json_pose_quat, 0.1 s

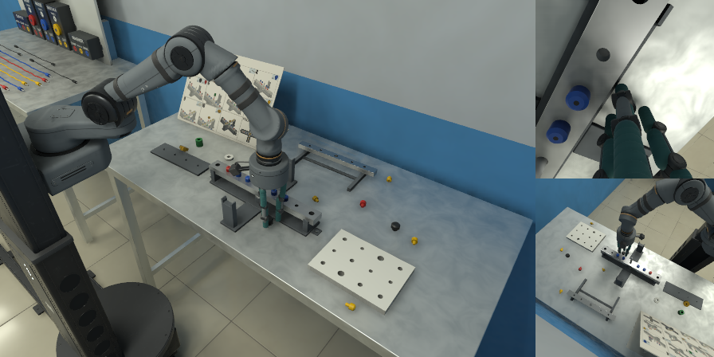R 340 -496 27, 0 1 -100, -26 -97 -1, 34. Base. Camera -277 -1012 777, 61 51 -61, 64 -77 -1
{"arm": {"position": [0.340, -0.496, 0.027], "rotation": [0.004, -0.992, 0.129, 0.000], "gripper": 0.034}, "base": [0.000, 0.000, 0.000]}

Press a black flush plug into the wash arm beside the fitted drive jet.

{"arm": {"position": [0.340, -0.496, 0.025], "rotation": [0.006, -0.992, 0.129, 0.000], "gripper": 0.010}}
